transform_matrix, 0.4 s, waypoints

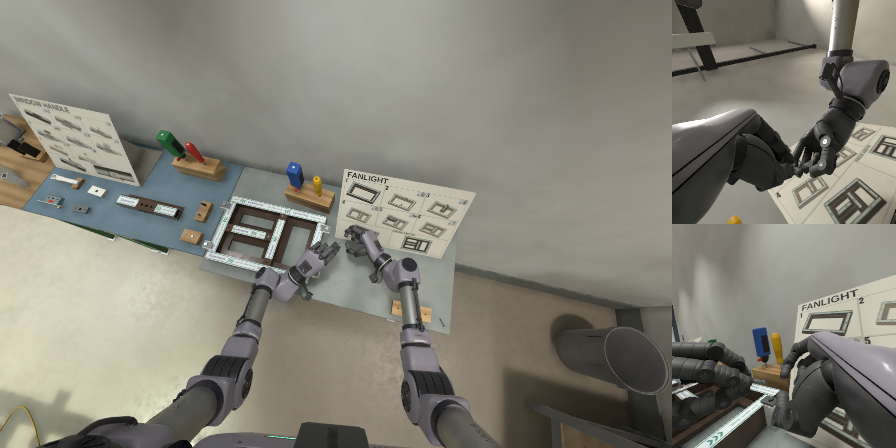R 480 -8 120, 22 83 -51, 89 4 45, 8, tips 15 30 108, 22 62 110, 5 43 74, -11 40 66, -27 38 59. L 439 24 145, 75 -60 -28, -5 37 -93, 0, tips 15 -40 124, 21 -52 125, 5 -53 125, -12 -41 61, -27 -39 55. Base. Camera 216 4 945, 36 3 -93, 8 -100 0
right matrix: -0.396 0.892 0.215 0.480 0.553 0.045 0.832 -0.008 0.733 0.449 -0.511 0.120; gripper: 0.008; thumb: 0.015 0.030 0.108; index: 0.022 0.062 0.110; middle: 0.005 0.043 0.074; ring: -0.011 0.040 0.066; little: -0.027 0.038 0.059
left matrix: -0.662 -0.053 0.748 0.439 -0.708 0.372 -0.600 0.024 -0.246 -0.927 -0.284 0.145; gripper: 0.000; thumb: 0.015 -0.040 0.124; index: 0.021 -0.052 0.125; middle: 0.005 -0.053 0.125; ring: -0.012 -0.041 0.061; little: -0.027 -0.039 0.055
base: 0.000 0.000 0.000

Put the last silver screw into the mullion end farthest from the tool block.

right matrix: -0.567 0.823 -0.033 0.420 0.576 0.424 0.699 -0.099 0.589 0.377 -0.714 0.111; little: -0.027 0.038 0.060
left matrix: -0.630 -0.335 0.701 0.459 -0.743 0.524 -0.417 0.136 -0.228 -0.783 -0.579 0.137; thumb: 0.015 -0.042 0.123; index: 0.021 -0.051 0.124; middle: 0.005 -0.052 0.124; ring: -0.011 -0.041 0.061
